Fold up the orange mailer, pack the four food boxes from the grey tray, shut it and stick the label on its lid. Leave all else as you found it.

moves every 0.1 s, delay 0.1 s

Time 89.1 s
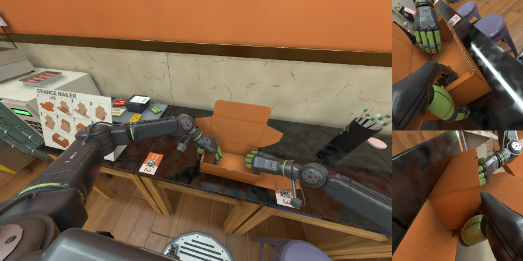C545 R566635331498582558404482522016t513534622i521566625m504564625r487565622l472565609e628581238 L514633338502600499404502526055t515488624i521418626m504418625r487418622l472416609e423579319

R503507498t503481502i500501500m500504500r500504500l500506500 Lm500497501
R503494496498501500500t504479502i500501500 Li500498500
R504478493494501501500t505479502
R508459491491500503500t504489501 Lt500500501
R515449488488500505500t499507501
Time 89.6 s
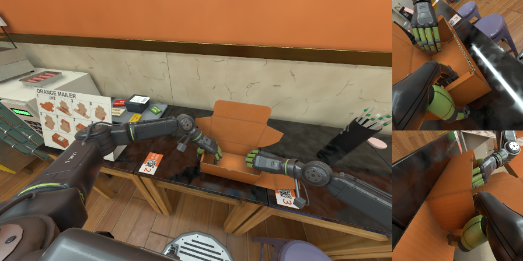C545 R567631329498584553404483524039t517515624i521568626m504568625r487569622l473570609e629578237 L514633338502600500403502526055t515488624i521418625m504418625r487418622l472416609e423579318

R529452486486499507500t498512500
R541461485486498509500t498512500
R552477484487496511500
R557494484488496513500 Lt500501499i500499500m500498501r500503500l500503500
R557512486490496513500 Lt500496499i500503500m500501500r500505500l500505500
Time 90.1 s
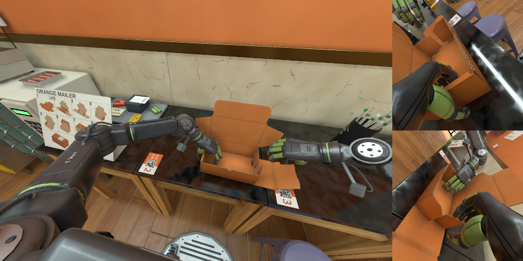C545 R583610320484593532407475526029t516524625i521568626m504568625r487569622l473571609e633569230 L514634338502600500404502526056t515489625i521418625m504417625r487418622l472416609e423579318

R552524489492496512500e498508504 Lt500494499i500504500m500502500
R543527491494497509500
R531523494496498506500
R510523498498499504500 Lt500499500i500502500
R492522503 Lt500501500m500500501
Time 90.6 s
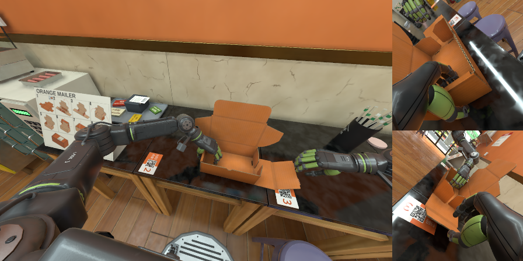C545 R607620313464591518412460525028t516525625i521568626m504568625r487569622l473571609e631572231 L514633338502600500403502526052t515485624i521419625m504418625r487423622l472420609e422579318

R482516505 Lt500502500i500501500
R480510505 Lt500502500
R482501505 Lt499502500m500499500
R486493504t499505500i500494500m500495500r500494500l500495500 Li499500500
R492492502
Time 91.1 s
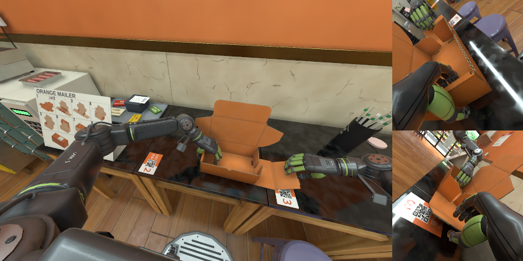C545 R600627315463591518412459525028t516525625i521568626m504568625r487569622l473571609e630576233 L514633338502600500403502526055t516488624i521419625m504419625r487423622l472420609e422579318

Rt500505500i500494500m500495500r500494500l500495500 Lt500501500
Rt500505500i500494500m500495500r500494499l500495500
Rt500505500i500494500m500495500r500494500l500495500
Rt500505500i500494500m500495500r500494500l500495500
Rt500501500i500494500m500494500r500495500l500495500
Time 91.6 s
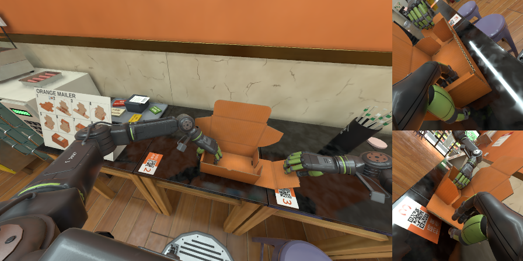C545 R598625316463591518412459525012t515532625i521558626m504560625r487559622l472562609e630576233 L514633338502600500403502526057t515490624i521419625m504418625r487423622l472420609e422578319

Ri500494500m500495500r500494500l500495500
Ri500494500m500494500r500495500l500495500
Rt500503499i500497499m500499499l500495500
Rt501513496i500493497m501497498
Rt503527490i499487494m501494497r500495500l500494500
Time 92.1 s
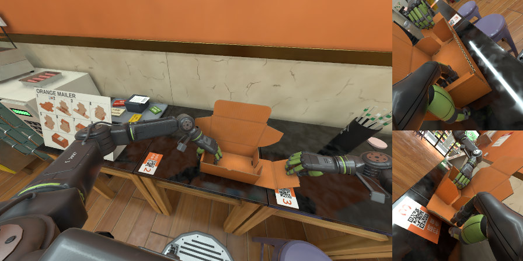C545 R598625315463591518412459525004t515533625i521551626m504553625r487552622l472555609e630576233 L514633338502600500403502526057t515490624i521419625m504418625r487423622l472420609e422578319

Rt505538482i498482491m501491496
Rt505538480i497480489m500492496
Rt505538480i497478488m500492496r502493496
Rr502492496
hold
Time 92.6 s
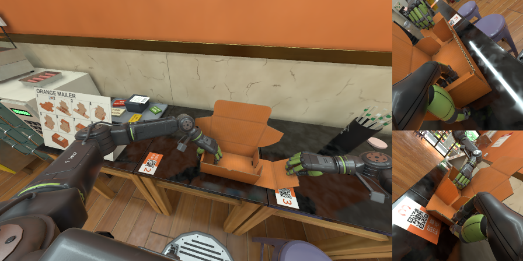C545 R598625316462591518412459524000t515538624i521551626m503551624r487549623l472549609e630576233 L514633338502600500403502526057t515490624i521418625m504418625r487423622l472420609e423578319

Rr501493496
L498506500
L498496501e500493502
L497482502e499485504
L498462501t500498500i500499500r500495500l500495500
L498451499501500500500
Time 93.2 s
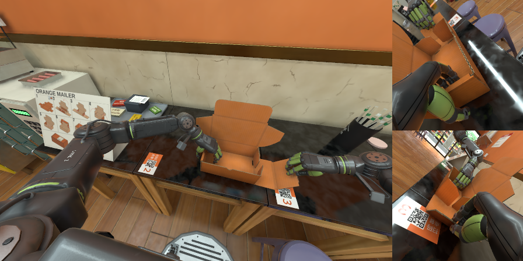C545 R598626315462591518412459524000t515538624i521551626m503550624r487549622l472549609e630576233 L513630338500600500403500526057t515490624i521419625m504417625r487423622l472420609e422576319

L501450497503500499500
L508455494506501498500
Rt504536481m502491495 L524468488509501498500
L540480482511500497500e526486510
L549491479512500497500e535488511
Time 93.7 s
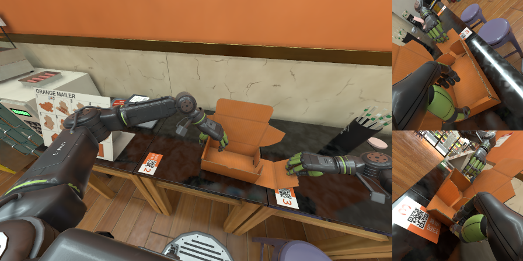C545 R598625315462591518412459524000t515538624i521551626m503550624r487549622l472549609e630576233 L518607336502600509404500527056t515489624i521418625m504417625r487418622l472416609e423565321

L551496478512500496500
L551498477512501496500
L551499478512501496500
L550503479512500496500
L547508480512500496500
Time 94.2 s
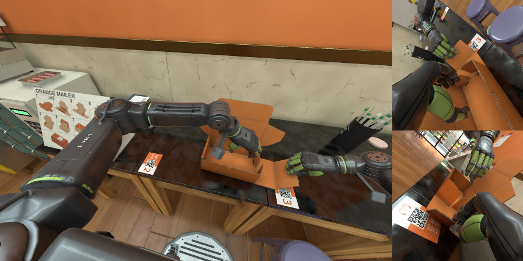C545 R598625315462591518412459524000t515538624i521551626m504550624r487549622l472549609e630576233 L546605325508595530404499527056t515489624i521417625m504417625r487418622l472416609e445561326

L533519485508500497500
L517529492504500498500
L504532498502500499500
L497529502e499515497
L490518507
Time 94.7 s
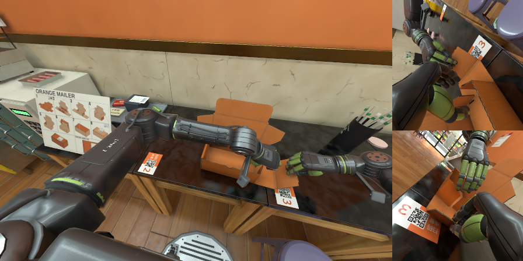C545 R597625315462591518412459524000t515538624i521551626m504550624r487549622l472549609e629576233 L561616320511590542404499527056t515489624i521417625m504417625r487418622l472416609e460569324

L483506511
L477500510
L476499506
L477498502
L479495499i500501500
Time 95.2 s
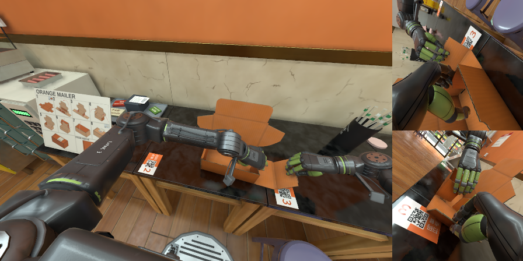C545 R597626315462591518412459524000t515538624i521551626m504550624r487549622l472549609e630576233 L553621324512590542404500527056t515489624i521417625m504417625r487418622l472416609e451571324

L484476499499500500500
L485459504496500501500i501502500
L469463514489500504500
L450477524481500506500
L440489529477499506500
